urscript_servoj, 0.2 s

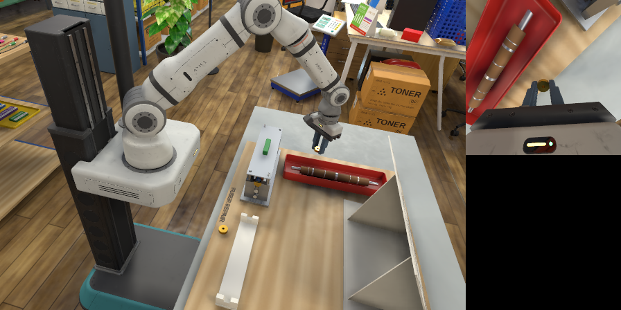R joints -26 42 93 0 43 -20, 585 259 61, 1 1 -100, -71 70 0, 23. Torso joints 484. Base. Camera 439 -695 733, -13 77 -63, 97 23 7
servoj([-0.4560, 0.7410, 1.6314, 0.0081, 0.7576, -0.3452])
rq_move(201)
set_torso([0.484])
set_base([0.000, 0.000, 0.0000])

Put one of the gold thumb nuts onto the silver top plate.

servoj([-0.4720, 0.6405, 1.7147, 0.0044, 0.7774, -0.7366])
rq_move(221)
